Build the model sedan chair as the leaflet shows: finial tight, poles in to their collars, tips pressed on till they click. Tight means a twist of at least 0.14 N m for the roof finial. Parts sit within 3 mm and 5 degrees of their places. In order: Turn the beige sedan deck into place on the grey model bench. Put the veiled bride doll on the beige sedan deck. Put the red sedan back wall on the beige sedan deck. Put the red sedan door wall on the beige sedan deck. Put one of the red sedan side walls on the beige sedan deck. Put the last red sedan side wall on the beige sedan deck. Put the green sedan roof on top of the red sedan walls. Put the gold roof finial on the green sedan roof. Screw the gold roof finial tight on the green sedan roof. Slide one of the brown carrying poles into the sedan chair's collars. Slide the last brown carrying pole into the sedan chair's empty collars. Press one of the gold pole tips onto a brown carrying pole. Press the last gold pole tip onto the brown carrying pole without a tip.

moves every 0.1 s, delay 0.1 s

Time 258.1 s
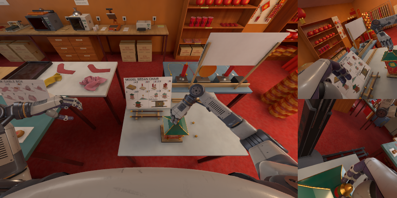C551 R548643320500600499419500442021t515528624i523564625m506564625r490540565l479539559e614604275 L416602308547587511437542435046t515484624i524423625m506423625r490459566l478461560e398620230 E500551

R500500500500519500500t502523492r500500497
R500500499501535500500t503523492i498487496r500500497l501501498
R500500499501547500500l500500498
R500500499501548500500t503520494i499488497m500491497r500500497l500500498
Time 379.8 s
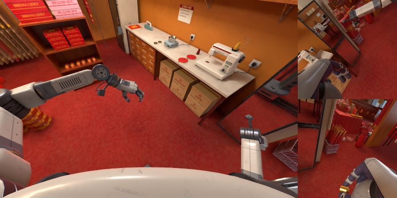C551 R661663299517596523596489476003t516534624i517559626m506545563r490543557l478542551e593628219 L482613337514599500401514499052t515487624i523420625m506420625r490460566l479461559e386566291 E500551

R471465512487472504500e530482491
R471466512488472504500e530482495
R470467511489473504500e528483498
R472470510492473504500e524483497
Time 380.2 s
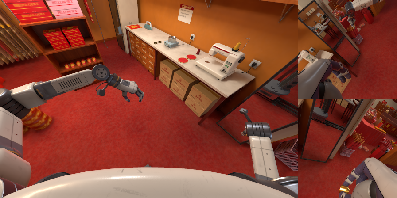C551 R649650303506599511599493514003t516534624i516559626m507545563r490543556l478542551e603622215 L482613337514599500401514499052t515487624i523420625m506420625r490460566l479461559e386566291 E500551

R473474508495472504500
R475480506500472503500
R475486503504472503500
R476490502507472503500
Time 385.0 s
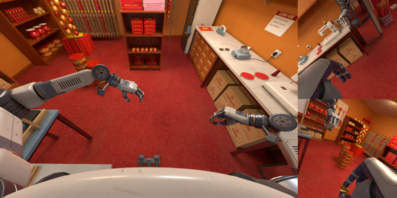C552 R591624310453588509435458564004t516533624i516559626m507545565r490542557l479541552e626601211 L482613337515599500401515499052t515487624i523420625m506420625r490460566l479461559e389566296 E500551

Ri501490497l500500501 B451504585
B449507586
Rt500509498i502489497 B448510588
Rt500508498i501491497 B448513588
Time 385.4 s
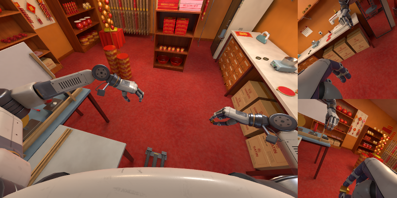C552 R591624310453588509435458564004t516533624i516559626m507545565r490542557l478541552e626601211 L482613337514599500401514499052t515487624i523420625m506420625r490460566l479461559e389566297 E500551

Rt501510497i502490496m500500499l500500499 B448517589
Rt501512497i502488496r500500499 B448521590
Rt501513496i502487496m500500498 B450524590
Rt501514495i502486495r500501499 B452527590
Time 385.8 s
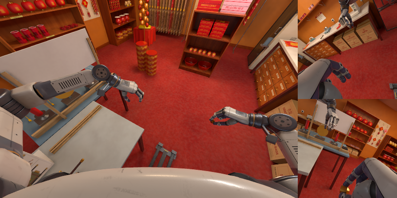C551 R591624310453588509435458564004t515533624i516559626m507545564r490542557l478541552e627601211 L482612337515599500401515499052t515487624i523420625m506420625r490460566l479461559e390566297 E500551

Rt502515495i503484494l500501499 B454531590
B457533588
B461534586
B465534585
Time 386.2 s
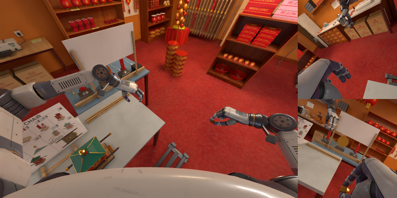C551 R592624310453588509435458564003t515533624i517558626m507545563r490543556l478542551e626601213 L482612337515599500401515499052t515487624i523420625m506420625r490460566l479461559e387566291 E500551

B468535584
B472536582
B476535579
B479534577
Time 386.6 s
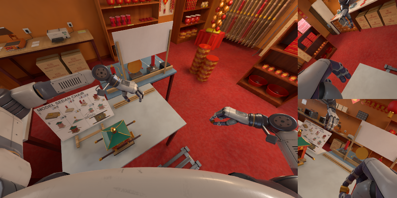C551 R591624310453588509435458564003t515533624i517558626m507545563r490543556l478542551e627601210 L482612337515599500401515499052t515487624i523420625m506420625r490460566l479461559e390566295 E500551

B482532573
B486530569
B489528566
B491526561
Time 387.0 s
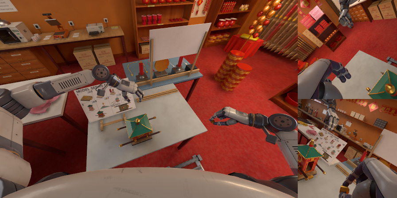C551 R592624310453588510435458564003t515533624i517558626m507545563r490543556l478542551e626601213 L482612337515599500401515499052t515487624i523420625m506420625r490460566l479461559e387566291 E500551

B493523557
B495521554
B496518549
B497516544
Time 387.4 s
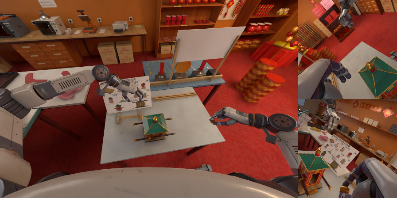C551 R592624310453588509435458564003t515533624i517558626m507545563r490543556l478542551e627601211 L482613337515599500401515499052t515487624i523420625m506420625r490460566l479461559e389566293 E500551

B499513539
B499511534
B499509529
B500508524
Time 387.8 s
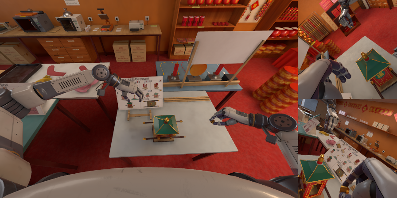C552 R592624310453588510435458564003t515533624i517558626m507545563r490543556l478542551e626601211 L482613337515599500401515499052t515487624i523420625m506420625r490460566l479461559e388566292 E500551

B500506518
B500504513
Rt503511497i501489496 B500502507
Rt502507498i500493498
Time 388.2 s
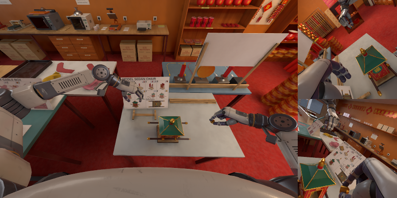C551 R592624310453588510435458564003t515533624i517558626m507545563r490543556l478542551e626601212 L482612337515599500401515499052t515487624i523420625m506420625r490460566l479461559e387566291 E500551

Rm500500501r500499501l501499501
Rm500500502
hold
hold
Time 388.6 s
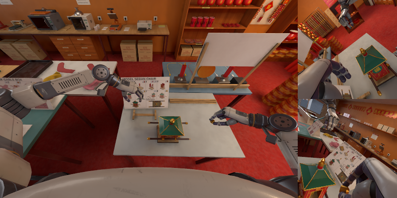C551 R591624310453588510435458564004t517533624i516559626m507545564r490542557l478541552e625602213 L482612337514599500401514499052t515487624i523420625m506420625r490460566l479461559e386566291 E500551

R499523498493509501500 L499523490
R499547496485518503500 L500546480
R498562494480523505500t500508498i501491497l500500501 L500562473
R499561494481523507500t500509498i502489497 L500561474e497522488
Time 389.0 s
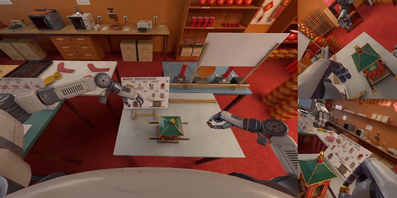C551 R591638309451587504450468580004t517533624i516559626m507545565r490542557l478541552e622604208 L482626331514599500401514499052t515487624i523420625m506420625r490460566l479461559e385572288 E500551

R499561494482523508500t500511497i502488496m500500499l500501500 L499562474500501500500e499522489
R500562494483524509500t500513496i502487495r500501499l500501499 L500561474e501523490
R499562493484523511500t501514496i502486495m500500498 L500561474e502524490
R498561493485523512500t501516495i502485495 L500561474
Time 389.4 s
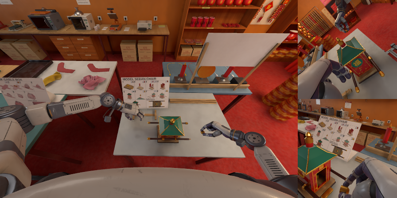C551 R591659307443582501477483596004t516533624i516558626m507545564r490543557l478542552e617608205 L482647322514599500401514500052t515487624i523420625m506420625r490460566l479461559e385578284 E500551

R495553494488520511500 L499561474
R492544495491516509500t501515495 L500560474
R489532497494511507500i503484494 L502555477
R488522498496507504500t501510497i502488496r499500499 L506548480
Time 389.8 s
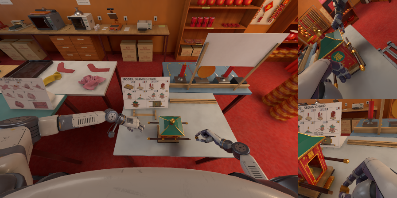C551 R588678304432573504503497600003t516534624i516559626m507545563r490543556l478542551e608615204 L482671312514599500401514500052t515487624i523420625m506420625r490460566l479461559e387589280 E500551

R490511500t500506498i501492497 L508536486e513518499
R492505500t500507498m500500501r500499500l501499500 L510526490500501501500
Rm500500502r500499501l501499501 L509514496
Ri501493498 L508507498
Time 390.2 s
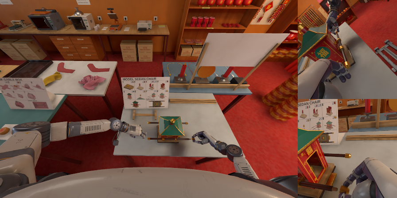C551 R584683304430572506507499600004t515532624i516559626m507545564r490542556l478541552e603618204 L486685307514599500401514500052t515487624i523420625m506420625r490460566l479461559e393598280 E500551

hold
hold
hold
R498499500500499498500 L503499499
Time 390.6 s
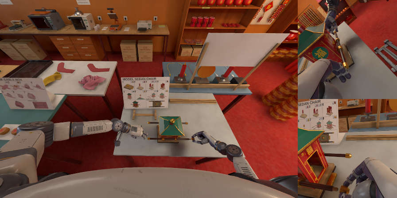C551 R584683304430572506507499600004t515533624i516559626m507545565r490542557l478541552e603618204 L487685307514599500401514500052t515487624i523420625m506420625r490460566l479461559e394598280 E500551

R497500500500498495500e507495499 L505499499
R496500500500497493500 L507500499
R497500500500497492500 L506500499
R496500500500497494500 L505500499
